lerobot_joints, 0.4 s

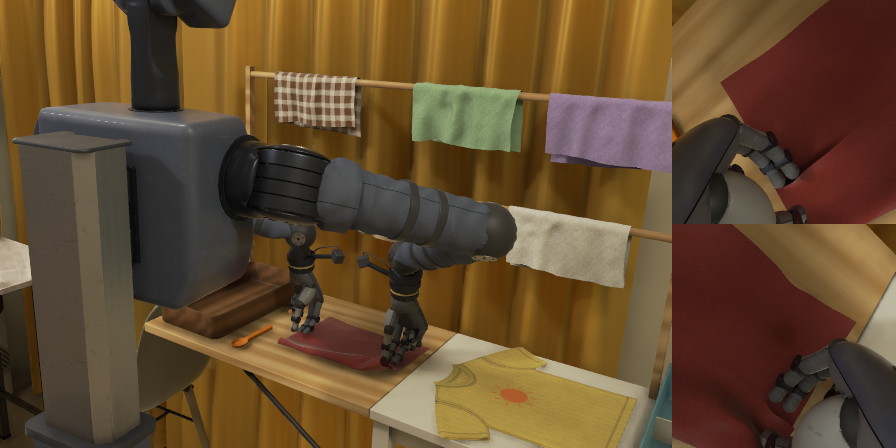R joints 70 48 -102 93 69 -62 60, 471 -236 28, -53 6 -85, 84 -10 -53, 23, tips 15 28 124, 24 66 125, 6 65 125, -10 40 66, -21 39 59. L joints 68 11 -98 73 67 -70 61, 493 -4 26, -53 6 -85, -84 9 53, 22, tips 15 -28 124, 24 -65 125, 7 -65 125, -10 -41 66, -22 -39 60. Torso joints 771. Base. Camera -715 -689 680, 86 43 -28, 46 -89 4
{"right_j1.pos": 69.8, "right_j2.pos": 47.5, "right_j3.pos": -101.6, "right_j4.pos": 93.0, "right_j5.pos": 68.8, "right_j6.pos": -62.2, "right_j7.pos": 59.5, "right_grip.pos": 23, "right_thumb_x.pos": 15.4, "right_thumb_y.pos": 27.9, "right_thumb_z.pos": 124.0, "right_index_x.pos": 23.8, "right_index_y.pos": 65.7, "right_index_z.pos": 125.4, "right_middle_x.pos": 6.5, "right_middle_y.pos": 65.2, "right_middle_z.pos": 125.0, "right_ring_x.pos": -9.8, "right_ring_y.pos": 40.1, "right_ring_z.pos": 65.7, "right_little_x.pos": -21.4, "right_little_y.pos": 38.6, "right_little_z.pos": 59.5, "left_j1.pos": 68.0, "left_j2.pos": 11.3, "left_j3.pos": -98.0, "left_j4.pos": 73.2, "left_j5.pos": 67.4, "left_j6.pos": -70.3, "left_j7.pos": 61.2, "left_grip.pos": 23, "left_thumb_x.pos": 15.0, "left_thumb_y.pos": -28.1, "left_thumb_z.pos": 124.4, "left_index_x.pos": 24.0, "left_index_y.pos": -65.2, "left_index_z.pos": 125.3, "left_middle_x.pos": 6.6, "left_middle_y.pos": -65.2, "left_middle_z.pos": 125.0, "left_ring_x.pos": -10.2, "left_ring_y.pos": -40.6, "left_ring_z.pos": 65.7, "left_little_x.pos": -21.7, "left_little_y.pos": -39.0, "left_little_z.pos": 59.7, "t1.pos": 770.6, "forward.pos": 0.0, "left.pos": 0.0, "turn_left.pos": 0.0}

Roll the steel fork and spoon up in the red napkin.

{"right_j1.pos": 71.0, "right_j2.pos": 48.1, "right_j3.pos": -100.8, "right_j4.pos": 93.8, "right_j5.pos": 68.0, "right_j6.pos": -62.7, "right_j7.pos": 59.8, "right_grip.pos": 24, "right_thumb_x.pos": 15.3, "right_thumb_y.pos": 27.7, "right_thumb_z.pos": 124.0, "right_index_x.pos": 23.9, "right_index_y.pos": 65.3, "right_index_z.pos": 125.4, "right_middle_x.pos": 6.6, "right_middle_y.pos": 65.7, "right_middle_z.pos": 125.3, "right_ring_x.pos": -9.9, "right_ring_y.pos": 40.0, "right_ring_z.pos": 65.7, "right_little_x.pos": -20.8, "right_little_y.pos": 38.6, "right_little_z.pos": 59.6, "left_j1.pos": 69.0, "left_j2.pos": 12.2, "left_j3.pos": -97.4, "left_j4.pos": 74.1, "left_j5.pos": 66.9, "left_j6.pos": -70.3, "left_j7.pos": 61.2, "left_grip.pos": 23, "left_thumb_x.pos": 15.0, "left_thumb_y.pos": -28.2, "left_thumb_z.pos": 124.4, "left_index_x.pos": 24.0, "left_index_y.pos": -64.8, "left_index_z.pos": 125.3, "left_middle_x.pos": 6.7, "left_middle_y.pos": -65.3, "left_middle_z.pos": 125.2, "left_ring_x.pos": -10.3, "left_ring_y.pos": -40.6, "left_ring_z.pos": 65.9, "left_little_x.pos": -21.0, "left_little_y.pos": -39.1, "left_little_z.pos": 59.0, "t1.pos": 770.7, "forward.pos": 0.0, "left.pos": 0.0, "turn_left.pos": 0.0}
